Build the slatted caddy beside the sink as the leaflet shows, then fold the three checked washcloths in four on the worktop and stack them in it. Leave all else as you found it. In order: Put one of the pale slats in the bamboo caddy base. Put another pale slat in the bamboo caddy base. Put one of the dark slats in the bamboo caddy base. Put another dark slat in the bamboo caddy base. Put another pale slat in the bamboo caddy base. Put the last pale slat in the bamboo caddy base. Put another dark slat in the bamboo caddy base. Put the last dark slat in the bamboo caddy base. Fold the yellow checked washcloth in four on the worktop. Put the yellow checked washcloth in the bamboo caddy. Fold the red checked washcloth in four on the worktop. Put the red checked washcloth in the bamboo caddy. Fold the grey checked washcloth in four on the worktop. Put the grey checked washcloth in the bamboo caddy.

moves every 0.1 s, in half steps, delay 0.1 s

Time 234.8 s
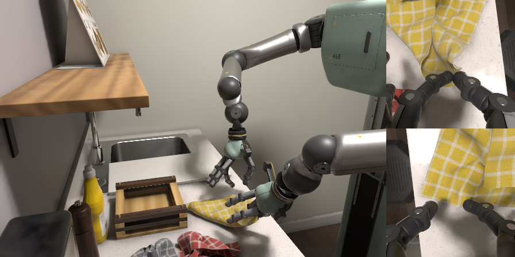C520 R539624458505598480404499471029t500476645i523603629m500523647r477600631e543534543 L544621412476580554597518517000t500512646i523422645m500496648r477422645e629541351

R509512493
R504506496
hold
R504500502
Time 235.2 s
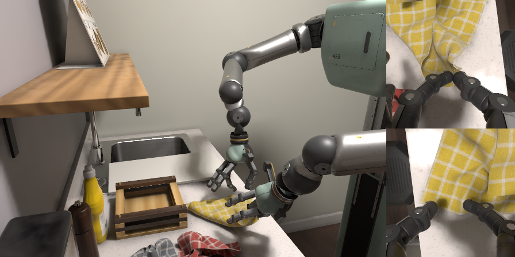C520 R540626456505598480404499471029t500476645i523603629m500523647r477602629e543535541 L544621412476580555597517517000t500512646i523422645m500496648r477422645e629541351

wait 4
L502498504
hold
L502498504
hold
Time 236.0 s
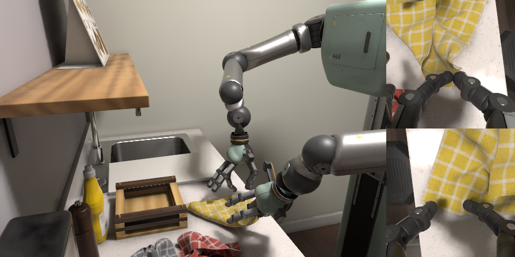C520 R540626456505598480404499471029t500476645i523603629m500523647r477602629e543535541 L544621413476580554597517517000t500512646i523422645m500496648r477422645e629541351

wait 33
R502502504500502500500
R506506505500504500500
R509512509500508500500
R513516511500512500500
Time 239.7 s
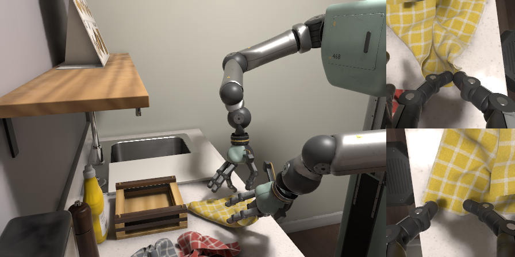C520 R541627456504598480404499473029t500476645i523603629m500523647r477602629e544536541 L544621412476580554597517517000t500512646i523422645m500496648r477422645e629541351

R515522511498514500500
R513524511498514500500
R513522511500512500500
R509518509500508500500
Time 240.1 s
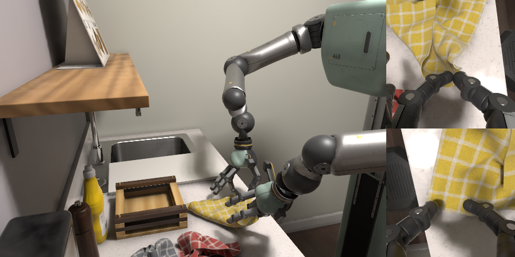C520 R543633458503598479401499483029t500476645i523603629m500523647r477602629e545540543 L544621413476580554597517517000t500512646i523422645m500496648r477422645e629541351

R507516507500506500500
R504514504
R502512502
R502508500
